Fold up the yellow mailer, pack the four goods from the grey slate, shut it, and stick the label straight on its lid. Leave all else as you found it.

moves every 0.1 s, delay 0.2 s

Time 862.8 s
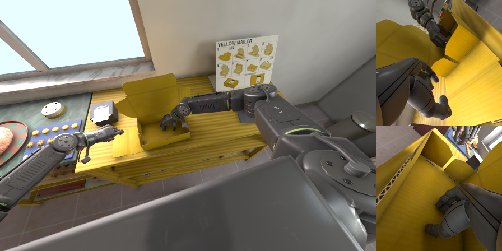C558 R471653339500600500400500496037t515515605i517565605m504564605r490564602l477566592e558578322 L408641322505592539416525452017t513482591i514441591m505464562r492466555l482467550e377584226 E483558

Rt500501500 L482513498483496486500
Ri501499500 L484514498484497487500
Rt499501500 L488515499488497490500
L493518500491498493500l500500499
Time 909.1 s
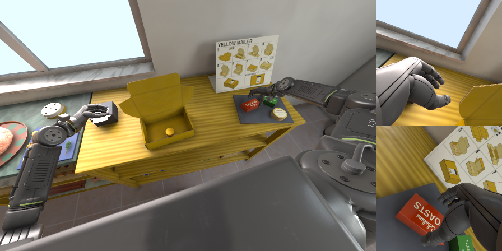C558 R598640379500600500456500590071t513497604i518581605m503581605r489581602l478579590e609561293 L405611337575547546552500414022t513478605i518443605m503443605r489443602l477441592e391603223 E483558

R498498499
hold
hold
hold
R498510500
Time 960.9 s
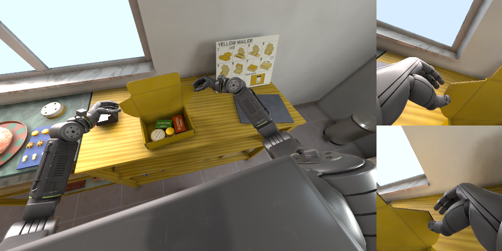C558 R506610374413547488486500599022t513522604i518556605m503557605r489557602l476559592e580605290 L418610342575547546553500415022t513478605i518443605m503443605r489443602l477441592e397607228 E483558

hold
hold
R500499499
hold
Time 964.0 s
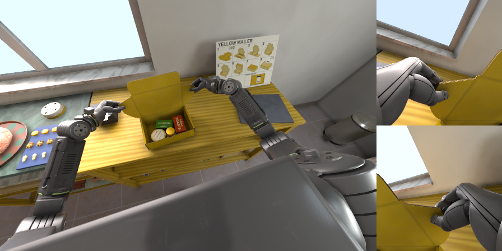C558 R502610373413547488486500599000t513532604i519542604m504544605r489544603l476541592e579606290 L423610344575547546553500415000t513468604i518456605m504455606r489452602l477458592e399609230 E483558

Lt502482492i499510495m500508496l500501500
Lr500502499
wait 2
R501499498500502500500 L501499498500498500500
R501499498500506500500 L501499498500494500500
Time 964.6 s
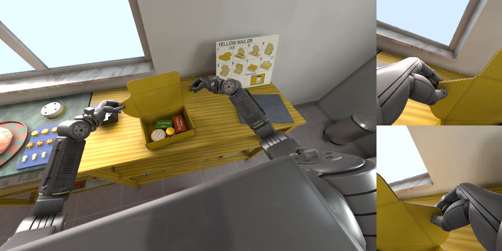C558 R502610373413547488486500599000t513532604i519542604m503544605r490544603l477541592e579606290 L423610344575547546552500415000t513466604i518456605m503455605r490453601l476459592e399609230 E483558

R501499496500511500500 L502499497500489500500
R501499495500516500500 L503499495500484500500
R501499492500519501500 L504499493500481500500
R501499488500521501500 L506499490500478500500
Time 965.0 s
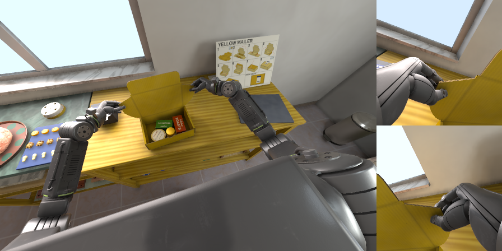C558 R502610372412547497496500600000t513532604i519542604m503544605r490544603l477541592e579608287 L423610343570547553561500421000t513466604i518456604m503455605r490453601l476459592e404612229 E483558

R501499484500522501500 L508499488500477500500
R500499482500523500500r501494497 L511499486500477500500
R498499480500523500500 L514500486500477500500e557519494
R496500479500523500500 L517500486500478499500e552514494
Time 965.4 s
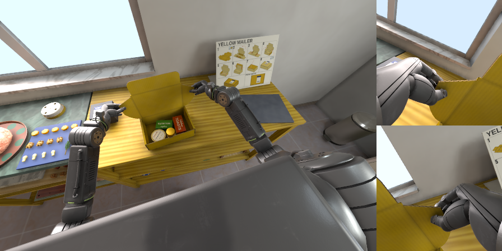C558 R503610369413547515517500599000t513532604i519542604m503544605r489545603l477541592e576613280 L424610341557548567576500436000t512466604i518456604m503455606r490452602l476459592e415619227 E483558

R492500478499521501500e456520464 L520500487500479499500e546510496
R489500478499520501500e461515469 L523500490501481499500e541507498
R487500480499517501500e468510476 L523500493500483500500e535505501
R487500483500514500500e473507481 L521500496500486500500e529503502
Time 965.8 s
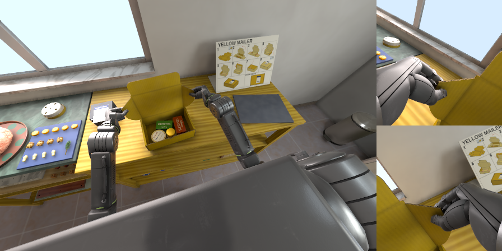C558 R502610363421547539544500590000t513533604i519543605m503544604r490543602l477541592e560623265 L429610337536547580591500459000t513466603i518456605m503455605r490453601l476459592e435625224 E483558

R490500487500510500500t502517493i498489495r500498499e481504487 L516500497500490500500e520502503
R493500492e488502493 L510500499
hold
hold
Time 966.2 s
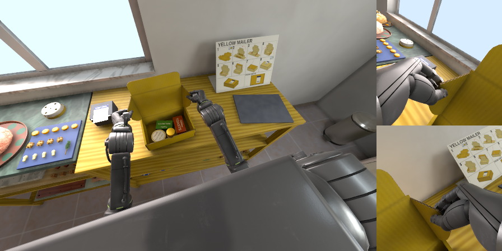C558 R499610359427547549556500583000t514533604i519544605m503543604r490541601l477541592e553624261 L433610335525547585596500472000t513466603i518455605m503456605r490454601l476459592e442625225 E483558

R497500498 L503500500
hold
R497500498t501514495i498491496r500500501 L503500500t501487495i499508497m501505498
R495499494500498500500t500505499i499497499m500499500r500500501e504500501 L507499499500502500500t500496498i500503499m500502499e497500500
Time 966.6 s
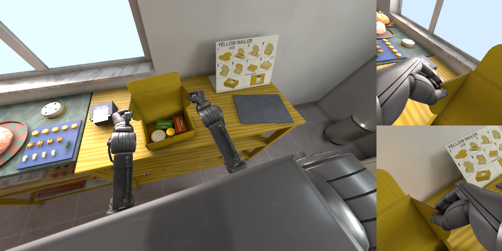C558 R499610359427547550557500582000t514533604i519544605m503543604r490541601l477541592e552625260 L434610335524547585596500473000t514466604i518455605m503456605r490454601l476459592e443625225 E483558

R492499490500497500500t500499500i500501500m500501500r500501500l500501500e508499502 L512499497500503500500t500501500i500499500m500499500r500499500l500499500e494500499
R489499487500495500500t500499500i501501500m500502500l500502500e511499502 L516499497500504500500t500501500i500499500r500498500l500498500e490500498
R487499487500495500500t500498500i501501500m500502500r500503499l500503500e511498504 L517499498500505500500t500501500i500498500m500498500r500497500l500497500e489499499
R486499488500494500500t500498500i501501500m500502500r500503500l500503500e510498506 L518499500500506500500t500502500i500498500m500497500r500497500l500497500e488499502
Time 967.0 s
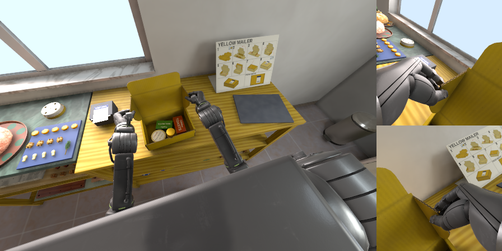C558 R497610357426546549555500583002t514531604i518547606m503544604r490542601l477542592e554624259 L436610335525547584596500471002t514468604i518453605m503455605r490453601l477458591e442625224 E483558

R485499490500494500500t500495499i500504499m500506500r500508500l500507500e509498508 L517499501500506500500t499505500i500496500m500492500r500494500l500493500e488499504
R484499491500494500500t498489499i500510498m500512500r500510500l500514500e506498508 L517499503500506500500t499511500i500491499m500487500r500489501l499485500e491499505
R485499492500494500500t497488499i499509498m500511501r500509501e503498506 L516499503500506500500t498512499i500491498m500489500r500492501l500488500
R489500494t498493500i499507498r500510501 L511500503t499508500i500493498m500494500l500490500
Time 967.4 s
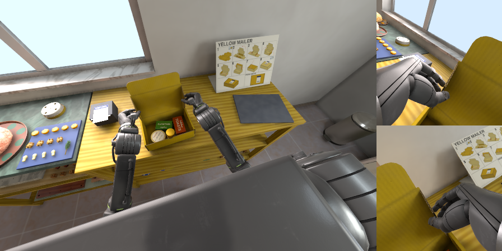C558 R494610354424546546551500586011t515527604i519553606m503548604r490547601l477547592e557624261 L441609335529547583594500467011t514472604i517446606m503450605r490449601l476453591e439625224 E483558

R496500497t499499501i498502499l500506500 L504500500t499502500l501495500
R507501503i499498499m500501500 L492500497i501501500r500499500
R519501509t500502500i499496500 L479500494500501500500t500498500i501504500
R529501511500496500500i500496501 L470501490500503500500i501505500
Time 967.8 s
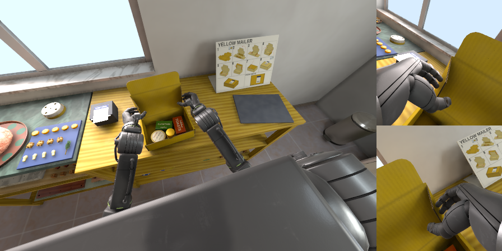C558 R490610353422546542548500588029t512519604i517564604m503558605r490558602l477559592e557624262 L444610336533547582593500463030t512481604i517436604m503442605r490442602l476441592e438625226 E483558

R535501510500493500500i500496501 L466501485500506500500i500505500e458492479
R538501505500487499500 L467501479500513500500
R537500502500481500500 L470500477500519500500i500502501
R529499508500477501500 L472500486501523499500i500501501
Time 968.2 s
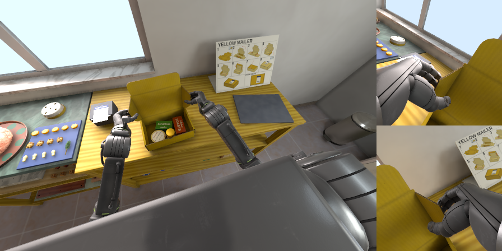C558 R500610356420546538543500590026t513520604i517559605m503558605r490559602l476560592e566622263 L435610332536547580591500459026t512480604i518441604m503442605r490442602l477440592e430624221 E483558

R519499517500475502500 L474499500501525499500
R511500526500475502500 L474500512502525498500
R507500530500475502500 L475500519501525498500
R499500533500476502500 L482500527501525498500
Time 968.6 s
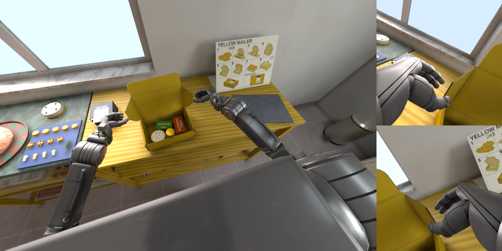C558 R508611360412545513515500599025t512520604i517558605m503558605r490559602l476560592e593605276 L426611330559546566575500433025t512480604i518442605m503442605r490441602l477440592e401611214 E483558

R490499533500478501500 L490499533501524498500
R482498529500481501500 L497499534501520499500
R478498522500484500500 L499499530500515500500
R482497511 L501499520
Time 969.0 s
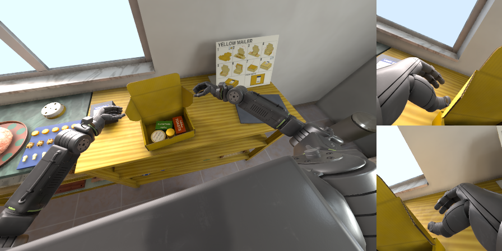C558 R507611368411544492491501600025t512520604i517558605m503558605r490559602l476560592e598591289 L423611337575544550555499417025t512480604i518442605m503442605r490441602l477440592e386598221 E483558

R490498504501495500500
hold
hold
L501499499
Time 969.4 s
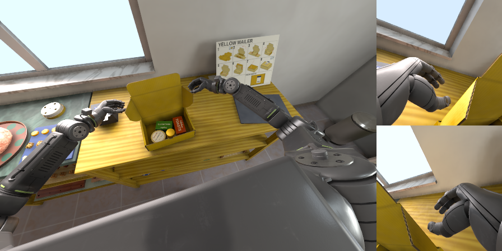C558 R502611372412544481479500598025t512520604i517558605m503558605r490559602l476560592e590592297 L423610343579544542547499412025t512480604i518442605m503442605r490441602l477440592e382589231 E483558

hold
hold
R499499496499498500500t500497500i501504500m500504500r500504500l500504500 L505500494500503499500t500503500i500496500m500497500r500496500l500496500
R498499492499496500500t500491500i501510500m500510500r500509500l500509500 L509500490499505499500t500509500i500491500m500491500r500491500l500492500
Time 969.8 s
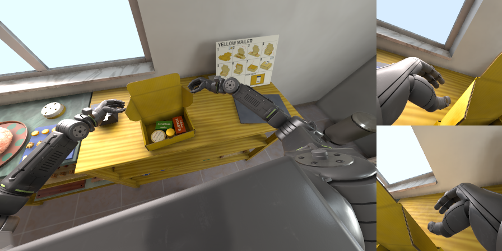C558 R502611372412544481479500598025t512520604i517558605m503558605r490559602l476560592e589592297 L423610344579544542547499412025t512480604i518442605m503442605r490441602l477440592e382590231 E483558

R497498490498495500500t500486500i500514500m500514500r500513500l501512500 L508500490t500514500i500486500m500486500r500486500l500486500
R497499490499495500500r500511500 L506499493
R497499491499496500500l501504500 L506499495500502500500
R496501491500496500500l500502500 L508500494500503500500t500504500
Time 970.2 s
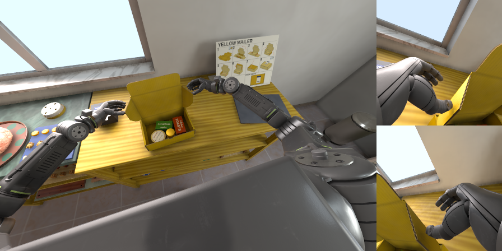C558 R501610370413543477475502597049t512509604i518570605m503570605r490570602l477572592e589592297 L425611341581544538543498410048t512491604i518430606m503430605r490429602l476427592e381588231 E483558

R496502488500495500500l500502500 L511502493500504500500t501503500
R495503486500494500500 L513503491500506500500e498496502
R494503485500493500500 L514503492500507500500e498497504
R492502487500493500500 L514502495500507500500e499498506
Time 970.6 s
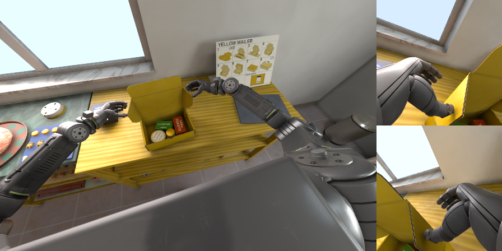C558 R499611366414543472470502595053t512506604i517572605m503572605r490573602l477575592e589593296 L428611339583544535540498408054t512494604i518428605m503427605r490427602l477426592e380588230 E483558

R489501490500493500500 L514501501500507500500e503502510
R486499493500493500500 L515499506500507500500t501501501e506504515
R482497495500493500500 L516497510500507500500e508506519
R480496497500493500500 L517496513500507499500e509507521
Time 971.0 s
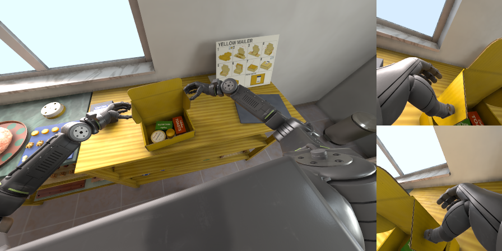C558 R497612363417543466463502593053t512506604i517572605m503572605r490573602l477575592e588594297 L432612339585544528533498406055t512495604i518428605m503427605r490427602l477426592e380587232 E483558

R479496498500493500500t501499501 L516496514500507500500
R480496500500493500500t502499501 L515496513501507500500
R486497499 L510497509t501498500
Lt502497500
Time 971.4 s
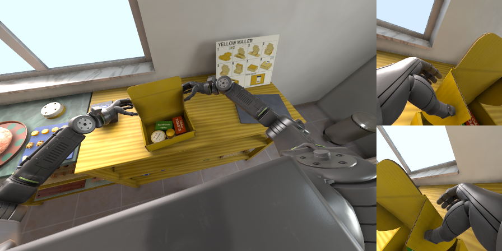C558 R490611362420543458454503589054t511505605i517572605m503572605r490573602l477575592e581595301 L438611343588544520523498403056t512497605i518428605m503427605r490427602l477426592e384590239 E483558

Rt503501500
R499499498t504501500 L501499499500500500500t502497500
Lt502497500
hold
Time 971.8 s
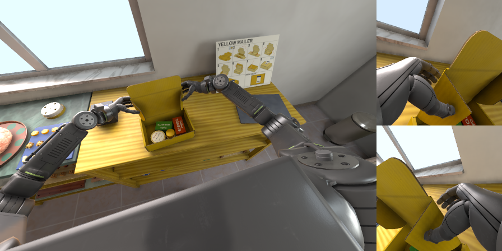C558 R488610362421543456452502588054t511505605i517572605m503572605r490573602l477575592e580595302 L439610344588544518521498402055t512495605i518428605m503427605r490427602l477426592e385590241 E483558

hold
R504499491502502501500t503499500i500498500m500498500r500498500l500499500 L502499493502501501500t502500500i500501500m500502500r500502500l500502500
R506499484504503502500t501499500i500494500m500495500r500495500l500496500 L504499488504502501500t501501500i500505500m500505500r500505500l500505500
R504499484504503502500 L505499489504502501500r500505500l500505500
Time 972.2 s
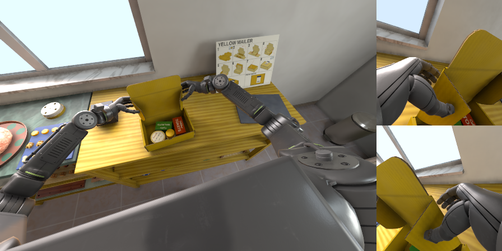C558 R488610362421543456452502588054t512506605i517572605m503572605r490573602l477575592e579595302 L439611344588544518521498402053t512494605i518428605m503427605r490427602l477426592e385590241 E483558

R498499489i500494500m500495500r500495500l500496500 L506499495i500505500m500505500r500505500l500505500
R491499495i500495500m500495500r500495500l500496500 L508500502i500505500m500505500r500505500l500505500
R487500498i500495500m500495500r500495500l500496500 L511500507i500505500m500505500r500505500l500505500
R486500499i500496500m500495500r500495500l500496500 L511500508i500505500m500505500r500505500l500505500
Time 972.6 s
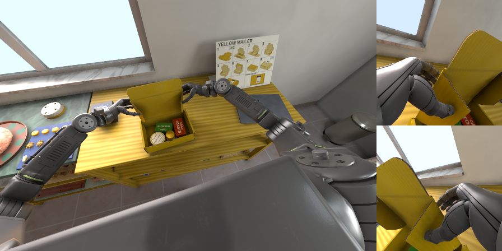C558 R488610358420544460454498589048t511505604i517565605m503566605r490567602l477569592e583596299 L441610342588544518519502402049t511495604i518434605m503434605r490433602l477433592e384591240 E483558

R487500499i500496500m500495500r500495500l500496500 L511499508i500505500m500505500r500504500l500505500
R489499499i500496500m500495500r500495500l500496500 L509500506i500506500m500505500r500504500l500505500
R490499500i500496500m500495500r500495500l500496500 L508500505t502500500i500506500m500505500r500504500l500505500
R492499501i500496500m500495500r500495500l500496500 L507500505i500506500m500505500r500504500l500505500
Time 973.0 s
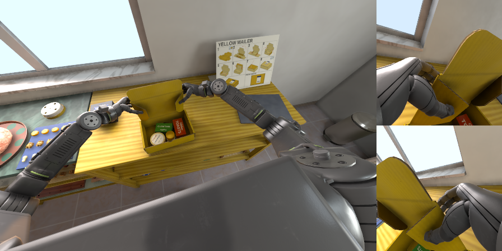C558 R485610358420544460454498589043t510504604i517560605m503561605r490561602l477565592e581596299 L444610344588544518519502402043t511495604i518439605m503439605r490438602l477438592e386591242 E483558

R493500501i500496500m500495500r500495500l500496500 L506500505i500506500m500505500r500504500l500505500
R494500501i500496500m500495500r500495500l500496500 L504500505i500506500m500505500r500504500l500505500
R494500501i500496500m500495500r500495500l500495500 L503500505i500506500m500505500r500504500l500505500
R495499502i500496500m500495500r500495500l500495500 L502499504i500506500m500505500r500504500l500505500
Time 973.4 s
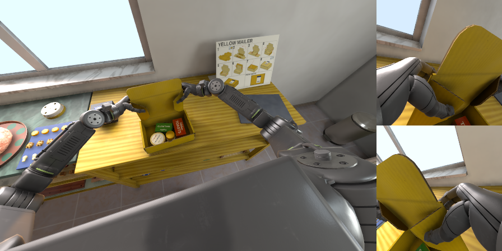C558 R482610359420544460454498589038t511504604i517555605m503554605r490555602l477559592e578597301 L446610347588544518519502402036t511496604i518447606m503446605r490444602l476445592e387592245 E483558

R497499502i500496500m500495500r500495500l500495500 L501499503i500506500m500505500r500504500l501506500
Ri500496500m500495500r500495500l500495500 Li500506500m500505500r500504500l501506500
R500500498i500496500m500495500r500495500l500495500 L501500499i500506499m500505500r500504500l500506500
Ri500496500m500495500r500495500l500494500 L501500498m500505500r500504500l500505500
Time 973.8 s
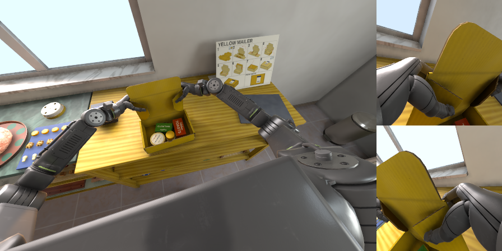C558 R481610360420544460454498589033t511504604i517551605m503549605r490549602l477554592e577597301 L446610348588544518519502402031t511496604i518453606m503451605r490448602l477451592e388592246 E483558

Ri500496500m500495500r500495500l500494500 Lt501496500r500505500
Ri500495500l500494500 Lt502484500i499506498m501502499r500509500l500504500
Ri500495500 Lt503466493i498514493m501505496r500509500
Rt502508500i500498499m500499499r500496500l500495500 Lt505453484i497522487m501509494
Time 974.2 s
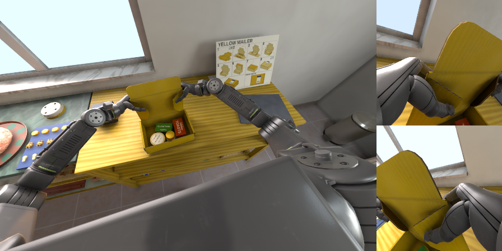C558 R481610360420544460454498589028t511504604i517546605m503543606r490544602l477547592e577597301 L446610348588544518519502402025t511494604i518458605m503456605r490453602l477456592e388592246 E483558

Rt502524497i500492496m501495497l500496500 Lt505461483i497522485m500509494
Rt504540490i499486491m501491495 Lt505463482i496527482m501512496r500502500l501502500
Rt505547482i499480488m501488493 Li496528481m501513496
Rt504535485i498482489m501489493 Lt505463481
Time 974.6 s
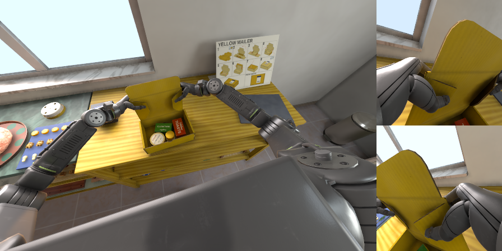C558 R481610359419544460455498589007t513519604i517539603m504539604r490539602l477541592e578597301 L446611348588544518519502402004t513478603i518461604m503461602r490461602l476459592e388592246 E483558

Rt505536482i497477487m501485492r500499500l500499500 Lt505461479m502512493
Rt505536481i497476486 Li496525482
Rt505538480i496476485
R501498499
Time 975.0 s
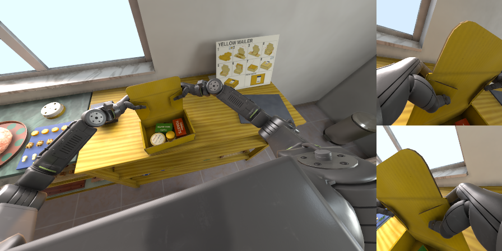C558 R481610360419544460455498589003t513522603i517537603m504537604r490539602l477541592e578597301 L446611348588544518519502402003t513479604i517463604m504464604r490462602l477461592e388592245 E483558

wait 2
Rt503532486i497483489m501490493
Rt501512497i499494497m500497498
Rt500499500i500501500m500501500r500501500l500501500 Lt504460479i496524483m502512492
R501499499t500499500m500501500r500502500l500502500
Rt500499500i500501501m501502500r500503500l500503500
R501499499t500499500i500502501m500502500r500503500l500503500
